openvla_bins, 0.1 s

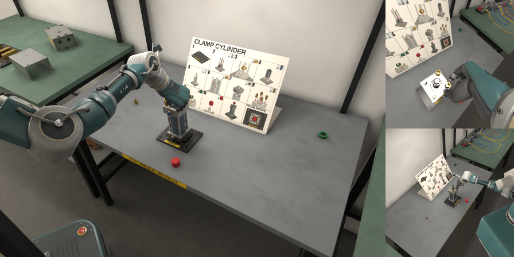R -56 -81 955, -12 47 87, 98 17 4, 8, tips 14 30 124, 16 62 126, 7 45 62, -10 42 56, -22 41 51. Base. Camera 771, -6 -74 -67

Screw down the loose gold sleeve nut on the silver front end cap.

128 128 128 126 103 106 19 128 128 128 128 128 128 128 128 128 128 128 128 128 128 128 128 128 128
